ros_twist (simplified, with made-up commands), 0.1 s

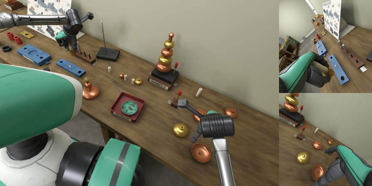R 310 -435 182, -1 1 -100, 89 -46 -1, 94, tips 15 -8 124, 24 100 126, 6 102 126, -10 40 66, -21 39 60. L 570 250 183, 0 0 -100, -29 -96 0, 20, tips 15 -29 124, 23 -64 126, 6 -64 126, -10 -43 56, -22 -42 51. Base. Camera -11 -249 717, 61 12 -79, 27 -96 6

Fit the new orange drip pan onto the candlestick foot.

right_twist: {linear: {x: -0.030, y: -0.095, z: -0.217}, angular: {x: 0.01, y: 0.01, z: -0.51}}
right_gripper: {position: 0.094}
right_thumb: {thumb_x: 0.000, thumb_y: 0.000, thumb_z: 0.000}
right_index: {index_x: 0.000, index_y: 0.000, index_z: 0.000}
right_middle: {middle_x: 0.000, middle_y: 0.000, middle_z: 0.000}
right_ring: {ring_x: 0.000, ring_y: 0.000, ring_z: 0.000}
right_little: {little_x: 0.000, little_y: 0.000, little_z: 0.000}
left_twist: {linear: {x: 0.000, y: 0.000, z: 0.000}, angular: {x: 0.00, y: 0.00, z: 0.00}}
left_gripper: {position: 0.006}
left_thumb: {thumb_x: 0.000, thumb_y: 0.000, thumb_z: 0.000}
left_index: {index_x: 0.000, index_y: 0.000, index_z: 0.000}
left_middle: {middle_x: 0.000, middle_y: 0.000, middle_z: 0.000}
left_ring: {ring_x: 0.000, ring_y: 0.000, ring_z: 0.000}
left_little: {little_x: 0.000, little_y: 0.000, little_z: 0.000}
cmd_vel: {linear: {x: 0.000, y: 0.000}, angular: {z: 0.00}}
